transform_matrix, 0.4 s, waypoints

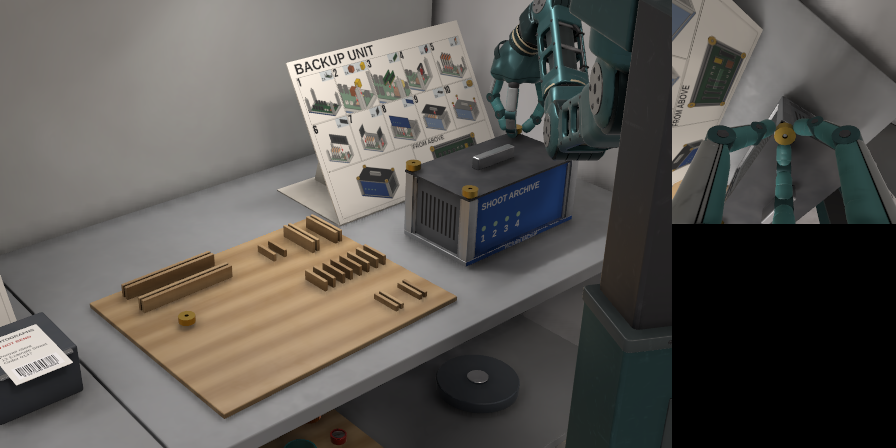R 658 -78 141, -1 -1 -100, -87 -50 1, 25, tips 0 -20 152, 19 11 151, -17 10 151. Base. Camera -926 556 816, 87 -17 -46, -19 -98 -1
matrix: 0.498 -0.867 -0.005 0.658 -0.867 -0.498 -0.011 -0.078 0.007 0.010 -1.000 0.141; gripper: 0.025; thumb: 0.000 -0.020 0.152; index: 0.019 0.011 0.151; middle: -0.017 0.010 0.151
base: 0.000 0.000 0.000

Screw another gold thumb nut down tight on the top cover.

matrix: 0.916 -0.401 0.000 0.658 -0.401 -0.916 0.002 -0.079 -0.001 -0.002 -1.000 0.141; gripper: 0.006; thumb: 0.000 -0.008 0.146; index: 0.004 0.002 0.143; middle: -0.003 0.002 0.144
